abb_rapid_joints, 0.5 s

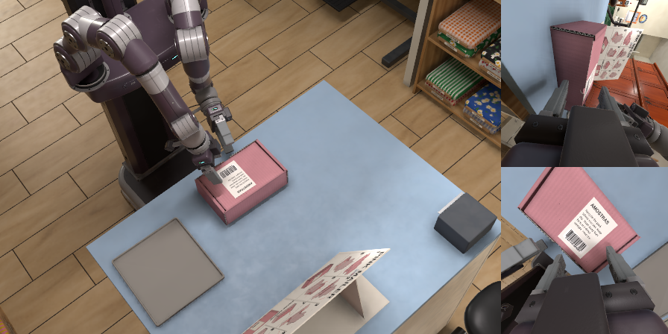R joints -10 35 23 92 29 22 -69, 502 -70 126, 15 21 -96, 79 -61 -1, 80. L joints -31 56 44 106 13 -99 96, 436 25 79, 92 -28 -27, 26 -8 96, 59. Torso joints 767. Base. Camera 1370 -549 1584, -46 31 -83, 65 76 -7
T_ROB_R: MoveAbsJ [-9.9,34.9,22.6,91.6,29.0,22.3,-68.7], vmax, fine, tool0;
T_ROB_R: g_MoveTo 79.6;
T_ROB_L: MoveAbsJ [-30.7,55.7,43.5,106.4,13.2,-99.0,96.2], vmax, fine, tool0;
T_ROB_L: g_MoveTo 59.5;
Set_torso [767.3];
Set_base [0.0,0.0,0.0];

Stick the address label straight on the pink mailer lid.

T_ROB_R: MoveAbsJ [1.3,28.0,20.0,95.6,23.9,28.2,-64.1], vmax, fine, tool0;
T_ROB_L: MoveAbsJ [-6.4,42.4,46.4,119.9,-2.1,-103.2,88.9], vmax, fine, tool0;
T_ROB_L: g_MoveTo 80.5;
